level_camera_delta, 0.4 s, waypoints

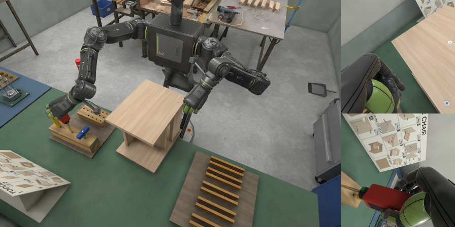R -482 714 577, -56 69 46, -58 7 -81, 35, tips 27 21 124, 21 72 125, 3 71 126, -14 70 122, -29 68 109. L 101 625 547, -18 98 12, 59 1 80, 0, tips 21 -44 80, 18 -48 125, 7 -44 74, -10 -40 67, -22 -39 59. Base. Camera 1778, 4 77 64, 100 -6 0

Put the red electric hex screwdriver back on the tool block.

R500515500500500500486t494537487i500480494m502489496r501495499l500499500 L500500499500499500500t500499501i499499500m499500500r500500500l500500500 B500500500
